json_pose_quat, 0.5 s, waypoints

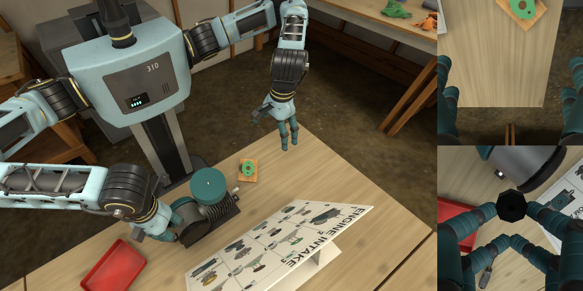R 478 -146 188, 0 0 -100, 75 66 0, 25, tips 18 -19 130, 19 22 131, -19 6 126, -19 -6 126. L 410 264 215, -1 0 -100, -100 1 1, 112, tips 19 66 131, 19 -66 131, -19 -66 131, -19 66 131. Base. Camera 706 -87 723, -54 28 -79, 54 84 -7
{"right": {"position": [0.478, -0.146, 0.188], "rotation": [0.000, -0.411, -0.911, -0.001], "gripper": 0.025, "thumb": [0.018, -0.019, 0.130], "index": [0.019, 0.022, 0.131], "middle": [-0.019, 0.006, 0.126], "ring": [-0.019, -0.006, 0.126]}, "left": {"position": [0.410, 0.264, 0.215], "rotation": [0.001, 0.705, -0.709, -0.003], "gripper": 0.112, "thumb": [0.019, 0.066, 0.131], "index": [0.019, -0.066, 0.131], "middle": [-0.019, -0.066, 0.131], "ring": [-0.019, 0.066, 0.131]}, "base": [0.000, 0.000, 0.000]}

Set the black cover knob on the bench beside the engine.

{"right": {"position": [0.491, -0.192, 0.116], "rotation": [0.001, -0.784, -0.620, -0.004], "gripper": 0.010, "thumb": [0.018, -0.005, 0.126], "index": [0.017, -0.001, 0.122], "middle": [-0.019, 0.000, 0.123], "ring": [-0.019, -0.001, 0.123]}}
